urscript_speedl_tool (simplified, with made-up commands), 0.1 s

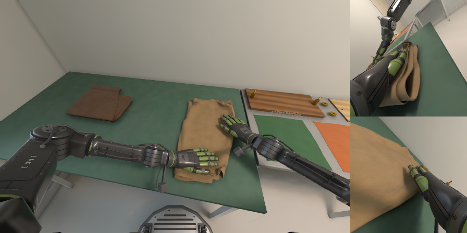R 275 575 381, -8 95 32, -25 -32 91, 29, tips 56 104 75, 27 143 96, 5 153 102, -18 144 97, -40 122 85. L 86 593 220, 35 94 6, -93 35 -12, 29, tips 51 -105 74, 27 -143 96, 4 -153 102, -18 -145 97, -40 -123 85. Base. Head 0 48. Camera 1309, 0 74 67, 100 0 0

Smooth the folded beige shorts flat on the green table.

right: speedl(in_tool([0.000, -0.003, 0.009, 0.00, 0.00, 0.00]), a=5)
right: rq_move(177)
right: set_thumb([0.000, 0.000, 0.000])
right: set_index([0.000, 0.000, 0.000])
right: set_middle([0.000, 0.000, 0.000])
right: set_ring([0.000, 0.000, 0.000])
right: set_little([0.000, 0.000, 0.000])
left: speedl(in_tool([0.000, 0.000, 0.000, 0.00, 0.00, 0.00]), a=5)
left: rq_move(217)
left: set_thumb([0.000, 0.000, 0.000])
left: set_index([0.000, 0.000, 0.000])
left: set_middle([0.000, 0.000, 0.000])
left: set_ring([0.000, 0.000, 0.000])
left: set_little([0.000, 0.000, 0.000])
set_base([0.000, 0.000, 0.00])
set_head([0.00, 0.00])
